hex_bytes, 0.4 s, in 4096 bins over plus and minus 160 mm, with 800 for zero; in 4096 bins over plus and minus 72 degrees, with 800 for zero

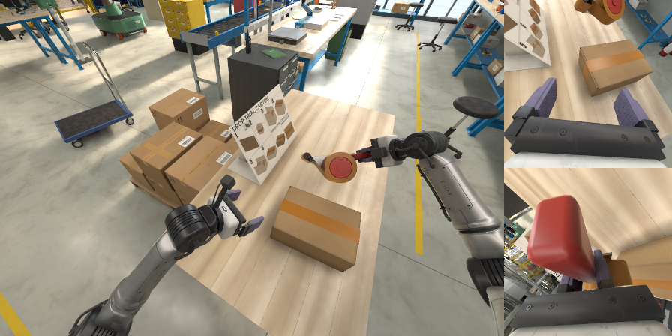R 396 475 456, -40 77 50, 17 60 -78, 22. L -17 466 245, 69 50 52, 61 0 -80, 94. Base. Head -12 50. Camera 705, 0 77 64, 100 0 0

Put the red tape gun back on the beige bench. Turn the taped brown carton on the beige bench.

A1B9F8A68708831C50FEB800800800800800800000800800800800800
